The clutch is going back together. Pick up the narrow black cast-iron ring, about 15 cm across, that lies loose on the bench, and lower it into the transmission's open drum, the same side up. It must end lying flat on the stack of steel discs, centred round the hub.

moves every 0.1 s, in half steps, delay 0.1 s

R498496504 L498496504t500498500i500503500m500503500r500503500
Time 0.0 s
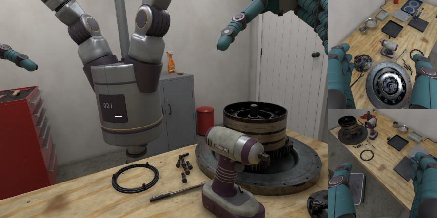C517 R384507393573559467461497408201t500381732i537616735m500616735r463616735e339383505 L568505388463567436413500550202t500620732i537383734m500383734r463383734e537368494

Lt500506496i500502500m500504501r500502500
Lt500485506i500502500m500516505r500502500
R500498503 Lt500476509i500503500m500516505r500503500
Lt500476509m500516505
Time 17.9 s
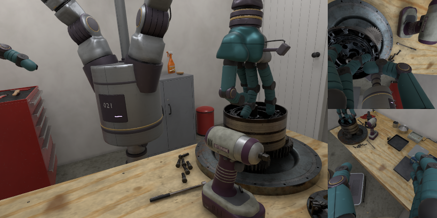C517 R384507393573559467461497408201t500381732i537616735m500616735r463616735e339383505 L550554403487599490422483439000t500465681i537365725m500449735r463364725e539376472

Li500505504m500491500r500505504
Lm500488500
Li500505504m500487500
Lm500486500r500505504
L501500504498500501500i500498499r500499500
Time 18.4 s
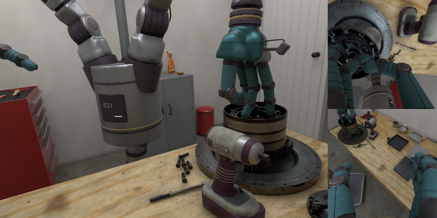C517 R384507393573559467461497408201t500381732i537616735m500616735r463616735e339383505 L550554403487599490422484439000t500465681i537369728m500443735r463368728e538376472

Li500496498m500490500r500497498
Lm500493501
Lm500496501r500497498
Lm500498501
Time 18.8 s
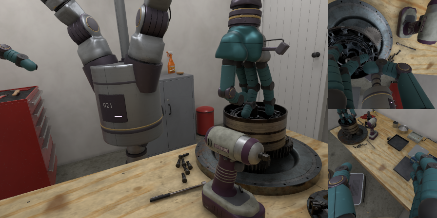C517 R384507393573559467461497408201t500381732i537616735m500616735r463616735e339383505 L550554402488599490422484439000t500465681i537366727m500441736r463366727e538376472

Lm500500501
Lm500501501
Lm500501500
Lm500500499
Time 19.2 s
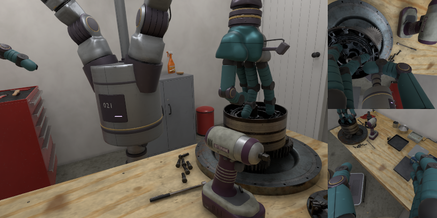C517 R384507393573559467461497408201t500381732i537616735m500616735r463616735e339383505 L550554403488599490422484439000t500465681i537365727m500445737r463365726e539376472

L496498501m500498498
L490498497m500496497
L485498493i500499499m500494498
L485498493m500498500
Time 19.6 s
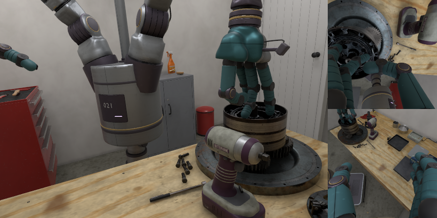C517 R384507393573559467461497408201t500381732i537616735m500616735r463616735e339383505 L549554402487599490422484439000t500465681i537365726m500443734r463365726e538376471

L489496496m500501502
Lm500506503
L501488504m500506503
L503480508m500508502
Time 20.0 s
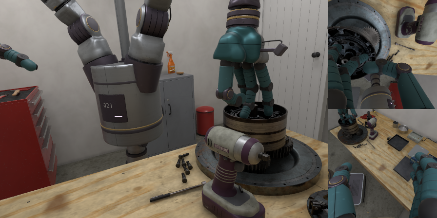C517 R384507393573559467461497408201t500381732i537616735m500616735r463616735e339383505 L548554401487599490422484439000t500465681i537364726m500441736r463365726e538376471

L503458508i500501500m500509500
L502442506m500506498
L501454504m500498498
Lm500495498
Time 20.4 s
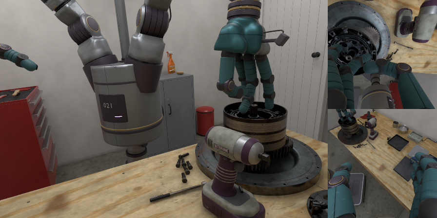C517 R384507393573559467461497408201t500381732i537616735m500616735r463616735e339383505 L549546402487599489422483439000t500465681i537365726m500450736r463365726e536372478

Lm500494499
hold
hold
Lm500499500
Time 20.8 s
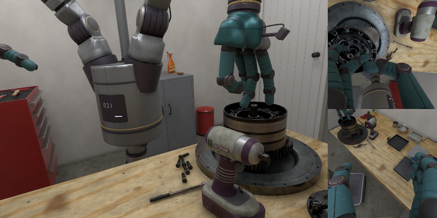C517 R384507393573559467461497408201t500381732i537616735m500616735r463616735e339383505 L549545402487599490422483439000t500465681i537365726m500444735r463365726e536372478

L498478504500500497500t500552542i500566511m500499500r500569511
L499450506500498493500t500593551i500564511m500493500r500567511
L499428508498498487500t500598542i500547505m500488500r500547504
L497422517499500481500t500563518i500511498m500484500r500509497
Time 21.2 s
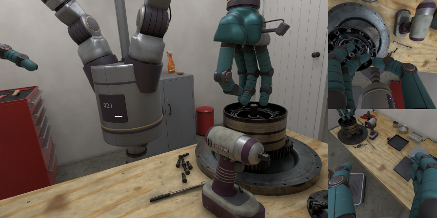C517 R384507393573559467461497408201t500381732i537616735m500616735r463616735e339383505 L549539402490599489423485438053t500521724i537422737m500440735r463424737e534369486

L498428524499500478500t500538504i500495498m500482500r500493498
L502440526499498478500t500528498i500488498m500482499r500487498
L504456529500498483500t500527497i500483499m500482499r500483499
L505470534502500489500t500524498i500482499m500482499r500482499
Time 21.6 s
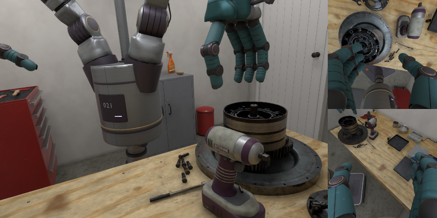C517 R384507393574559467461497408201t500381732i537616735m500616735r463616735e339383504 L549526406505599487422496438131t500578733i537419735m500418735r463418735e530364501

L505482526501500494500t500520499i500482500m500482500r500482500
L502492516t500520499i500485500m500486500r500485500
Lt500521500i500489501m500489501r500489501
Lt500519500i500491501m500491501r500491501
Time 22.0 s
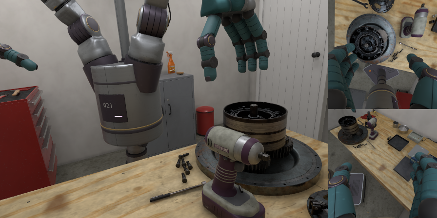C517 R384507393573559467461497408201t500381732i537616735m500616735r463616735e339383505 L550523411509599487422499438178t500604732i537397735m500397734r463396735e529363505

Lt500510501i500491501m500492501r500491501
L500496503t500504500i500491499m500491499r500491499
Lt500502499m500494499
Lt500501499
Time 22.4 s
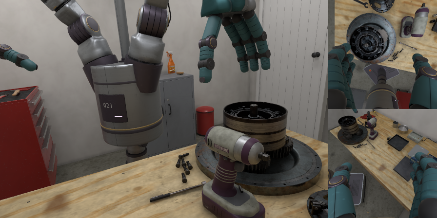C517 R384507393573559467461497408201t500381732i537616735m500616735r463616735e339383505 L550523410509599488422500438202t500618732i537385735m500386735r463385735e529363505

Li500499500r500499500
Lt500501500m500499500
hold
hold
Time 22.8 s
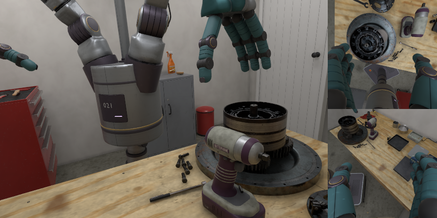C517 R384507393573559467461497408201t500381732i537616735m500616735r463616735e339383505 L550523410509599488422500438202t500619732i537383734m500383734r463383734e529363505

hold
hold
hold
hold
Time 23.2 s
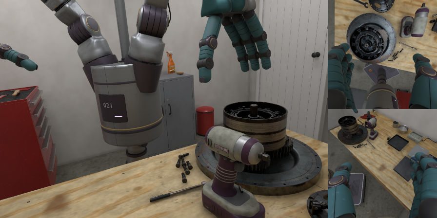C517 R384507393573559467461497408201t500381732i537616735m500616735r463616735e339383505 L550523410509599488422500438202t500620732i537383734m500383734r463383735e529363505

hold
hold
hold
hold
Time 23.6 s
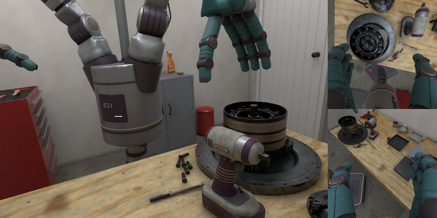C517 R384507393573559467461497408201t500381732i537616735m500616735r463616735e339383505 L550523410509599488422500438202t500620732i537383734m500383734r463383735e529363505

done
